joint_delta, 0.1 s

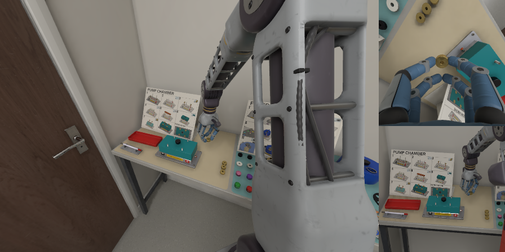R joints 11 22 111 0 46 -106, 774 -92 129, 1 0 -100, -9 100 0, 20, tips 18 -17 147, 18 18 147, -18 8 143, -18 -8 143. Torso joints 410. Base. Head -18 33. Camera 297 162 541, 80 -26 -54, -31 -95 0

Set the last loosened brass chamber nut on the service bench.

R565486533496485673485t500506498i501491497m500504501r500496501 B500500500 E501500
